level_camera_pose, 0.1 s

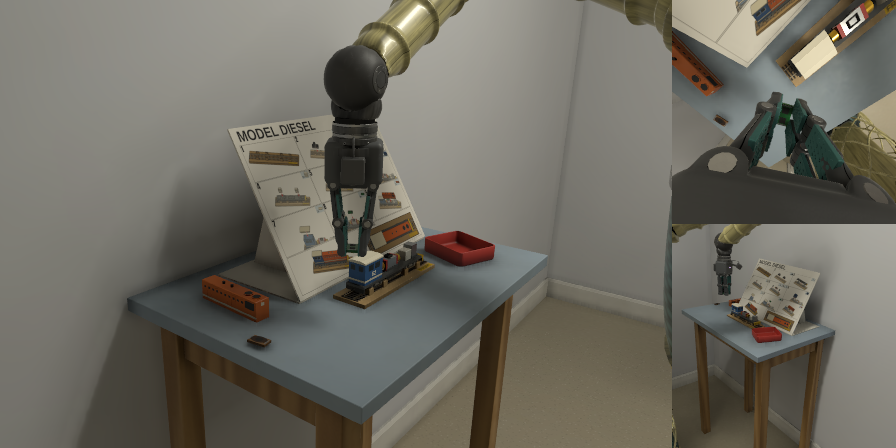R 29 272 793, 1 100 0, 100 -1 -7, 16. Camera 395, 0 30 95, 100 -1 0
R507568448501600500600499493016

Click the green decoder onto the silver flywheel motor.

R513568459501600500595500468009
